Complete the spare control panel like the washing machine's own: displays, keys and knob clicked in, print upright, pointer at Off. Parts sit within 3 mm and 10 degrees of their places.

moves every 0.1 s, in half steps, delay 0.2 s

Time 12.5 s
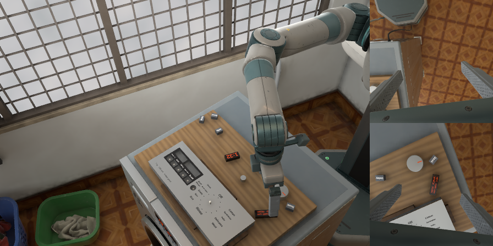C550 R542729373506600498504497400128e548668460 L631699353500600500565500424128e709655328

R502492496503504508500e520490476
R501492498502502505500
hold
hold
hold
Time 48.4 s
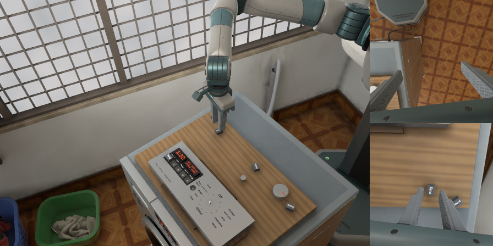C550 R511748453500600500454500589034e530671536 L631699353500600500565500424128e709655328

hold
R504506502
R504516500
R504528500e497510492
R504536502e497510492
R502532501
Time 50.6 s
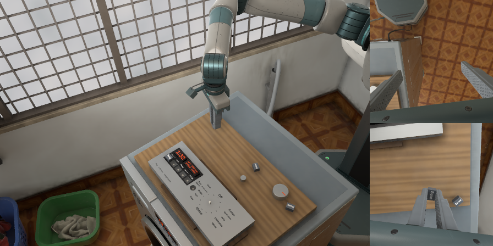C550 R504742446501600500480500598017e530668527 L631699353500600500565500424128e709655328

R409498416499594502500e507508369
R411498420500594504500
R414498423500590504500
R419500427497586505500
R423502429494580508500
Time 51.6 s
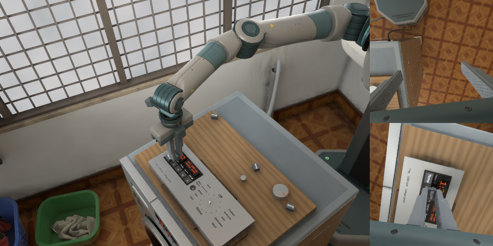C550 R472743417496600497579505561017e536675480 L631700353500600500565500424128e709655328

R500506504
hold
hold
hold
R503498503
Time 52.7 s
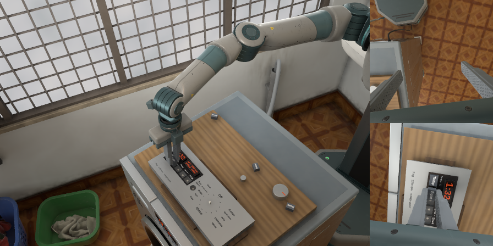C550 R471747416494600496581507558017e535677480 L631699353500600500565500424128e709655328

R502512505
R502514505
R501516503
R501514503
R501514503
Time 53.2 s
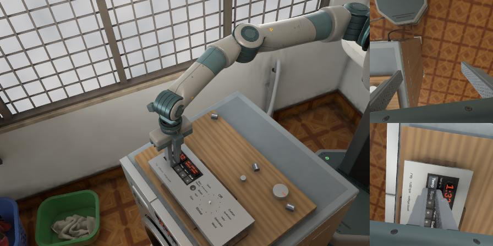C550 R471750416494600496581507558017e535678481 L632699353500600500565500424128e709655328

hold
R501512503
R501508503
R501502503
R501498503
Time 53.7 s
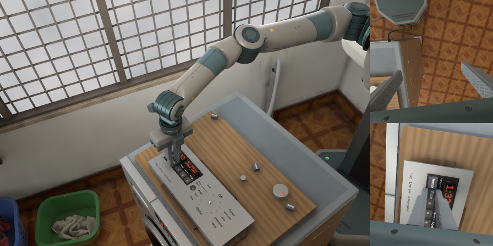C550 R471750416494600496581507558017e535679480 L632699353500600500565500424128e709655328

R501494503
hold
hold
hold
R503494503499502502510
R503494503499502502506
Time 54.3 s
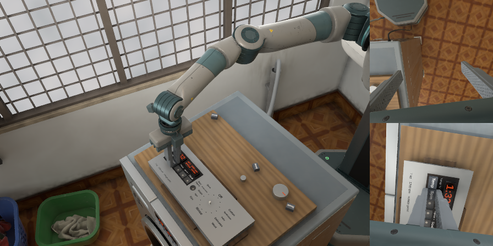C550 R471750416495600496581507558017e535679480 L631699353500600500565500424128e709655328

hold
hold
R501498503
R501492503
R502484505500498500500
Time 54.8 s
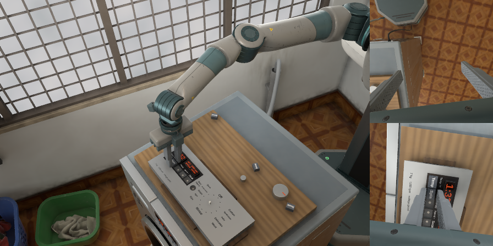C550 R471749416494600496582507557023e535678481 L632699353500600500565500424128e709655328

R507474510501498498500
R514472522503494497511
R531478547506486492500
R545488574508476488500
R559494593507468490500
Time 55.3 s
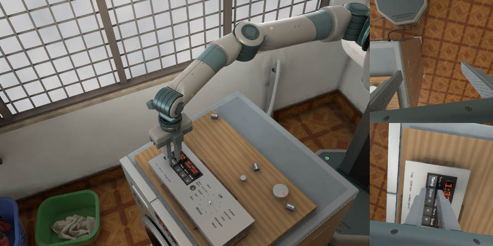C550 R472745418495600497581506559034e534675484 L631700353500600500565500424128e709655328

R563498602503466495500
R571498610501464498500
R579498620501460498500e489476653
R587498628501456498500e499480656
R590498634501454498500
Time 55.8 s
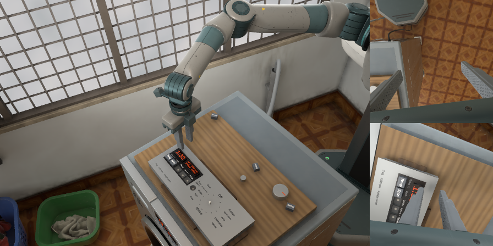C550 R484745437499600500565501576034e530668514 L631699353500600500565500424128e709655328

R588500633500454496500
R583502626500458496500
R570506607502464496500
R551512576501474498500
R532516545501484498500
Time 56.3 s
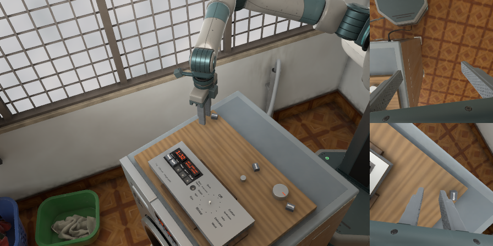C550 R502745464499600499538501593034e533668546 L631699353500600500565500424128e709655328

R516518523501492498500
R507514508
hold
hold
R503498503
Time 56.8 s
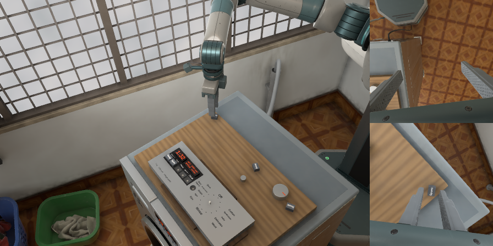C550 R508748471500600500528500596034e534671552 L631700353500600500565500424128e709655328

hold
hold
R504506502
R504516500e497500492
R506530501e496504489
R504534500
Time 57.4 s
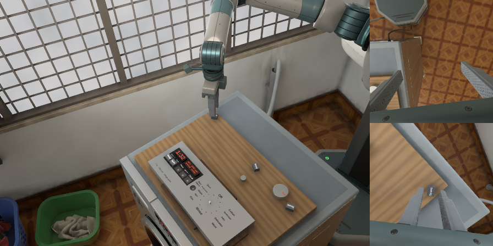C550 R508749472500600500529500596034e534671552 L631699353500600500565500424128e709655328

R504530500
R502522501
hold
R501504503500500500466
hold
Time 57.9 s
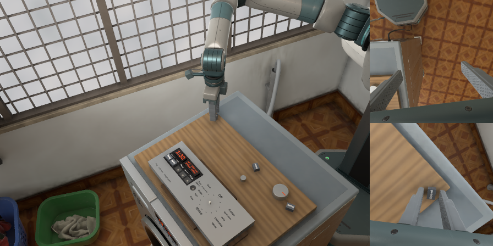C550 R508755471500600500529500596034e533673552 L631699353500600500565500424128e709655328

hold
hold
hold
hold
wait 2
R502496501
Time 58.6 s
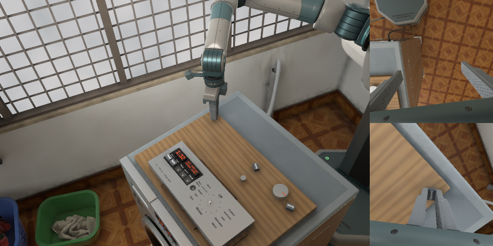C550 R508755471500600500529500596017e533673552 L631699353500600500565500424128e709655328

R502478501
R502456501
R501436498500496500500
R497428492500488500500
R490442473500470500500
R481466454500450500500
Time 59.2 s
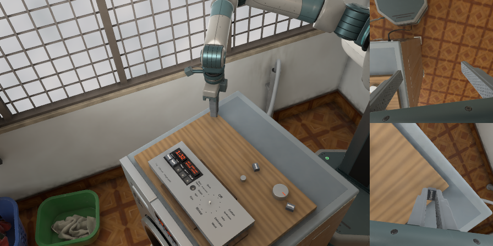C550 R508746471500600500526500596017e534670552 L631699353500600500565500424128e709655328

R473486435500430500500e483486422
R467496423500418500500
R463498417499410502500
R464498415499408502500
R464498415499406502500
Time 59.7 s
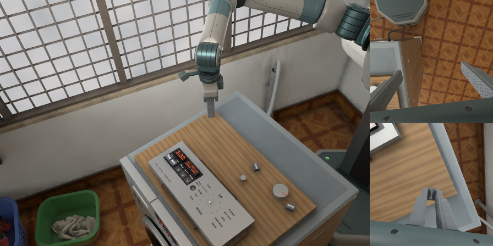C550 R503742459501600500484500599017e531667537 L631699353500600500565500424128e709655328

R464498415499406502500
R464498415497406501500
R464500415497406501500
R464498415497406501500e503516393
R462500414499406502500e511512386
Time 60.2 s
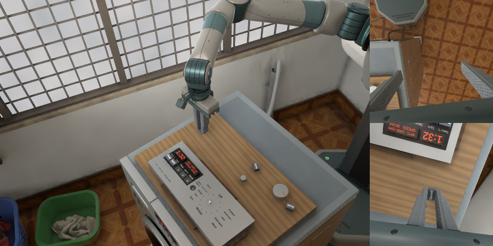C550 R495742441501600500425500566017e529670517 L631699353500600500565500424128e709655328

R461498416499408502500
R461498416499408502500
R463498417499406502500
R463500417498406504500
R466500421496410509500
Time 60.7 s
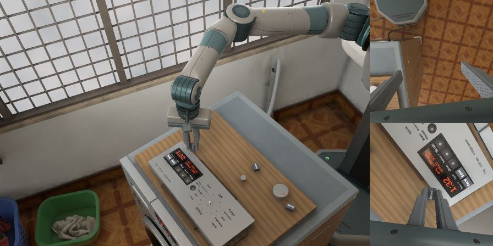C550 R486742421501600500400501496017e532674492 L631699353500600500565500424128e709655328

R469502429494420513500
R478506448493438515500
R484510468495458511500
R491512487
R497512497
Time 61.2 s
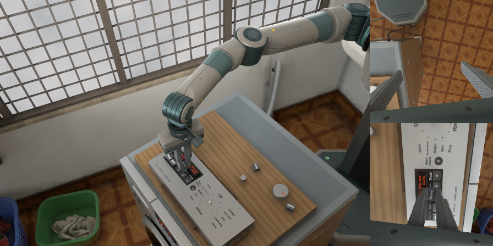C550 R479743406495600497416494446017e538678475 L632700353500600500565500424128e709655328

R499506502497498501500
hold
R502498505
hold
hold
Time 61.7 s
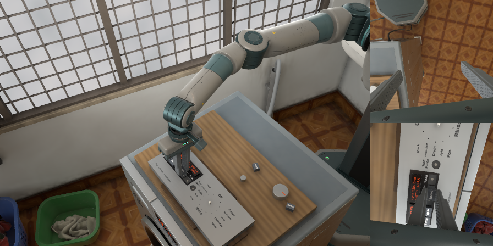C550 R479745405494600496419493442017e538679475 L631700353500600500565500424128e709655328

hold
hold
hold
R504498506
hold
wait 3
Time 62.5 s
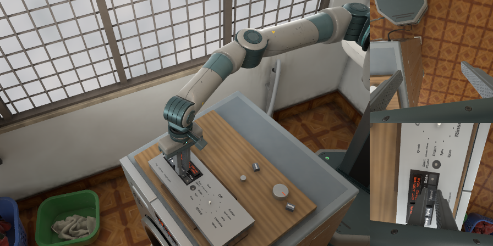C550 R479745406494600495419493442017e537679475 L631699353500600500565500424128e709655328

R503506503
R502514501
R502518501
R501516503
R503512503
R502512505
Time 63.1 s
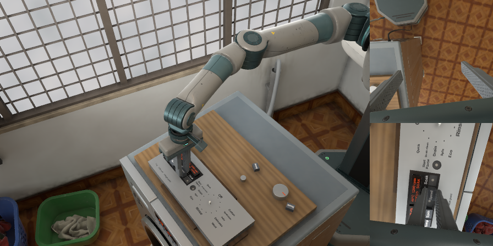C550 R479747405494600495419493442017e537680475 L631700353500600500565500424128e709655328

R502514505
R502518505
R503518503
R503516503
hold
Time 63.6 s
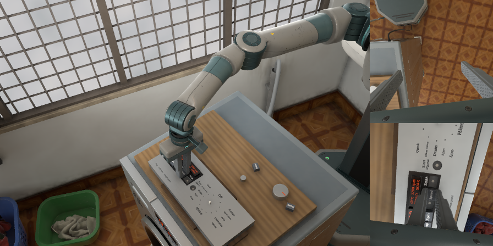C550 R479750405494600495418492443017e537681475 L632699353500600500565500424128e709655328

R503514503
R503510503
R503504503
R503500503501498498500
R503496503
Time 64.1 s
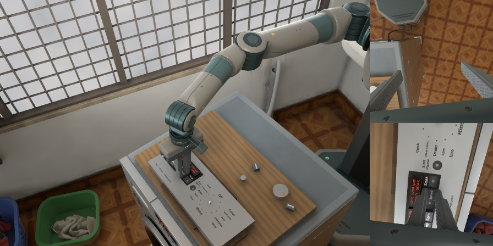C550 R479750405494600495418492443017e537682475 L632700353500600500565500424128e709655328

hold
hold
hold
hold
R503494503500500500510
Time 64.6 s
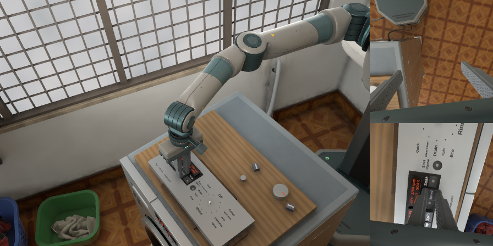C550 R479750405495600496419493442017e537681474 L631699353500600500565500424128e709655328

R503494503500500500506
hold
R502492505
R502486505
R506478505
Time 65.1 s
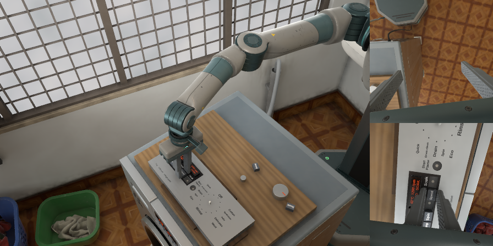C550 R479749405495600496419493442023e537681474 L632699353500600500565500424128e709655328

R516474508501502498511
R543476511505508494500
R571484513508514488500
R594492515507518490500
R606498518503520493500
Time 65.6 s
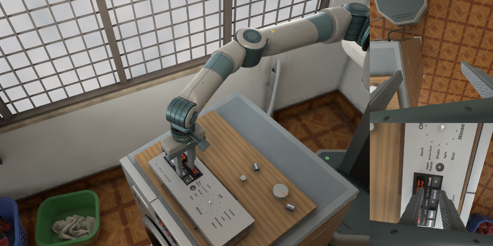C550 R485745406497600498416497445034e537678477 L631699353500600500565500424128e709655328

R617498519501522498500
R631498521501524498500e485470561
R644498522499528497500
R650498523499528497500
R650500523499528497500
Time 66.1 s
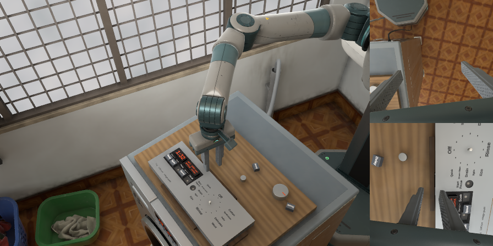C550 R510744409499600500408499460034e533672491 L631699353500600500565500424128e709655328

R639502522501526498500
R617506519501524498500
R584512514500516496500
R550516510500510496500
R524516505
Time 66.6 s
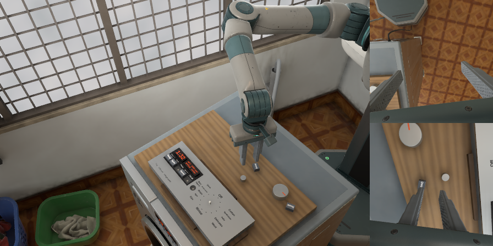C550 R537745412499600500403499477034e532667497 L632699353500600500565500424128e709655328

R510512502
hold
R501502503500500500500
hold
hold
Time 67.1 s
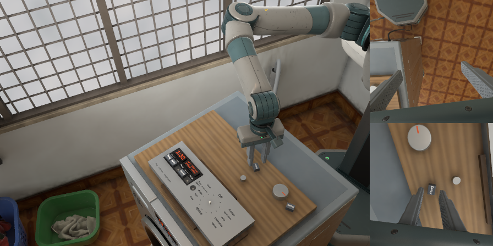C550 R540748412500600500402500479034e532669497 L631699353500600500565500424128e709655328

hold
hold
R498498504
hold
hold
R499498502
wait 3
R501508503
R503518503500502500500
R504530502e500512491
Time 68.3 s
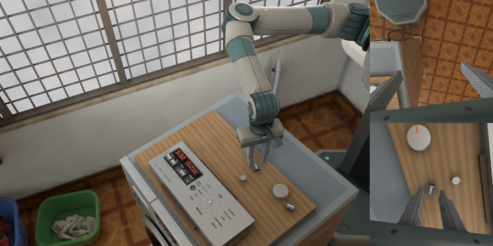C550 R540749412500600500402500479034e532669497 L631699353500600500565500424128e709655328

R504534502
R501532503
R501522503
hold
R501504503500500500466
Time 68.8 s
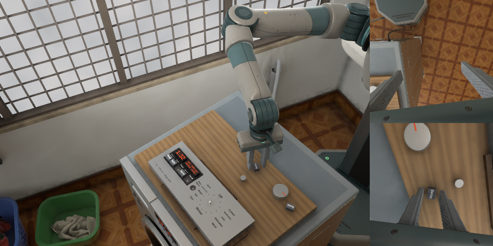C550 R540755412500600500402500480034e532671496 L631700353500600500565500424128e709655328

hold
hold
hold
R499496502
R499478502
R498456504
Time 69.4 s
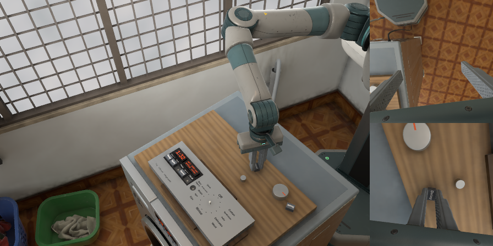C550 R540755412500600501402500480017e531672495 L631699353500600500565500424128e709655328

R498434504498504499500
R492428503500512500500
R477442503500530500500
R459466503500548500500
R442486502500568500500e503490497
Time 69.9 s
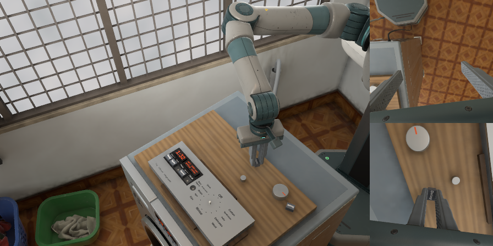C550 R539745412500600500401500484017e532666497 L631699353500600500565500424128e709655328

R431496501500582500500
R425498501499590502500
R425498501499592502500
R425498501499592502500
R425498501499592502500
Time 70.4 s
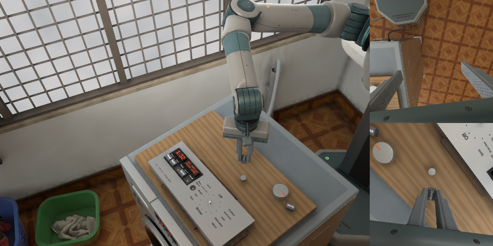C550 R524742412501600500410501543017e533665496 L631700353500600500565500424128e709655328

R425500501499592502500
R422500502499592502500
R422498502500592500500e508504468
R422498502500592500500
R425498501501592503500
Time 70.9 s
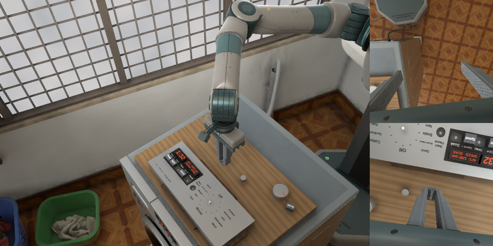C550 R510742411500600500451500587017e533666493 L631699353500600500565500424128e709655328

R425498501501592503500
R425498501501592503500
R423498500499592502500
R425500501499592502500
R425500501499592502500
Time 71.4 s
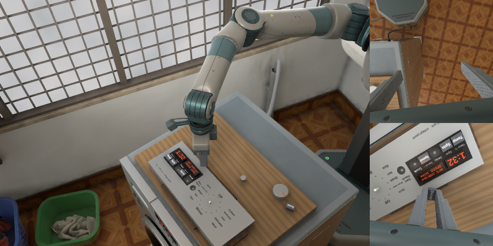C550 R493742411501600500518500598017e536669484 L631699353500600500565500424128e709655328

R429500501495588506500
R437502502491580509500
R452506504491560511500
R469510506494540508500
R484512506496520505500
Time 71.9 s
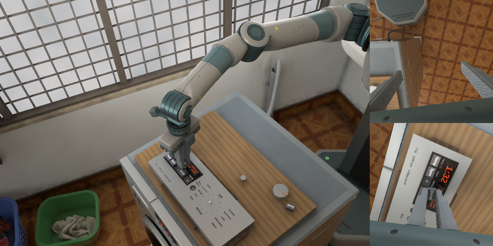C550 R477743411496600497576505565017e538674476 L631700353500600500565500424128e709655328

R495510502
R501506503499502502500
hold
hold
hold
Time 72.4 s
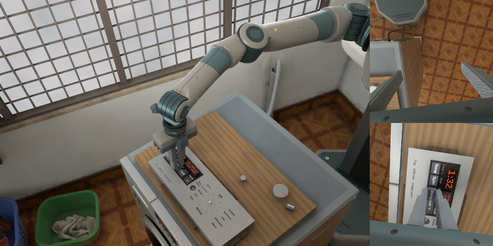C550 R475745411494600496581507558017e537675477 L631700353500600500565500424128e709655328

hold
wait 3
R505500504
hold
hold
R502498505
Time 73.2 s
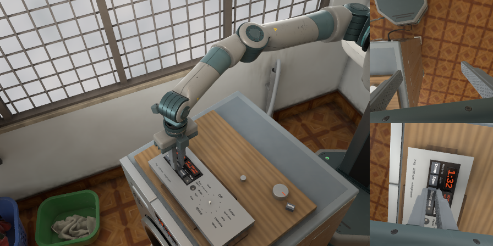C550 R475745411494600496581507558017e537674477 L631699353500600500565500424128e709655328

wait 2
R500504504
R499512506
R499516506
R500516504
R502512505
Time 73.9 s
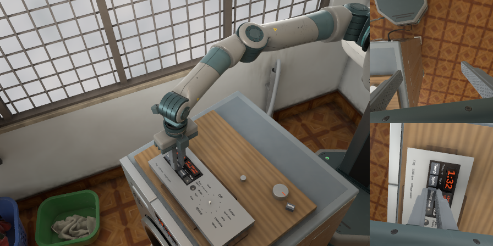C550 R475747411494600496581507558017e537675477 L631699353500600500565500424128e709655328

R503512503
R502514505
R502516505
R502516505
R502514505
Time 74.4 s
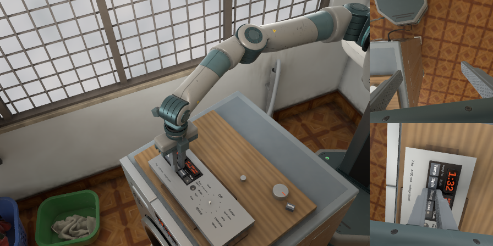C550 R475750411494600496581508558017e537677477 L631699353500600500565500424128e709655328

R502514505
R502514505501500498500
R502508505
R502502505
R502498505
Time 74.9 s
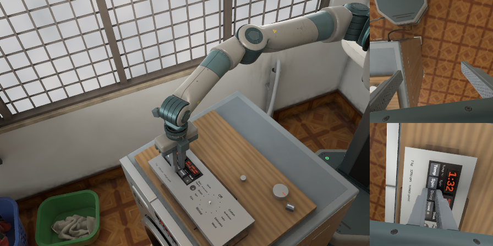C550 R475750411494600496581507558017e537677477 L632699353500600500565500424128e709655328

R502494505
hold
hold
R502494505499500502510
R502494505499500502506
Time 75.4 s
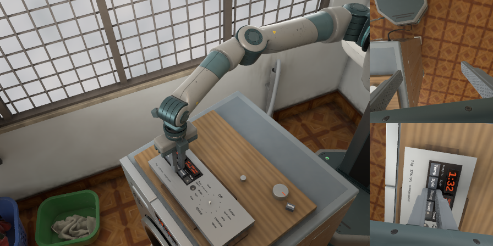C550 R475750411495600496581506558017e537677477 L631700353500600500565500424128e709655328

hold
hold
R501498503
R501492503
R504484502
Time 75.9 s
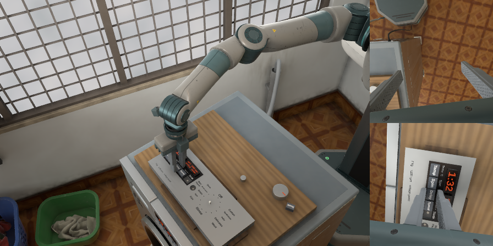C550 R475749411494600496581507558023e537677477 L631699353500600500565500424128e709655328

R510476502500496500500
R522472501500492500512
R553478496503478499500
R586486491505464498500
R624494484510448498500e499456526
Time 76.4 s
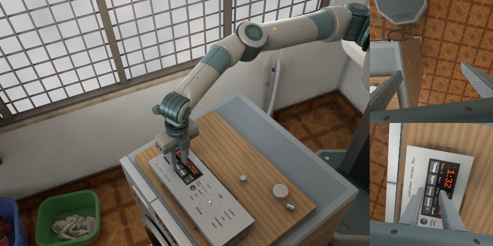C550 R478745411494600496579507561035e536673479 L631699353500600500565500424128e709655328

R644496483512438499500
R657498480513432501500
R658498478512430503500
R651500479507432503500
R637502479505438504500
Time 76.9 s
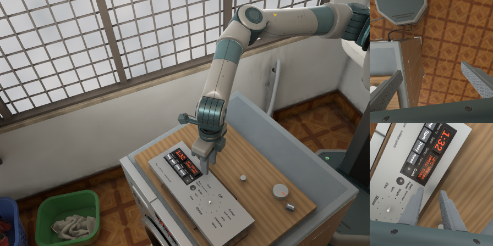C550 R507745406493600502545501589035e537663485 L632699353500600500565500424128e709655328

R606510485501454503500
R570514491500470500500
R535516496501484498500
R513516500
hold
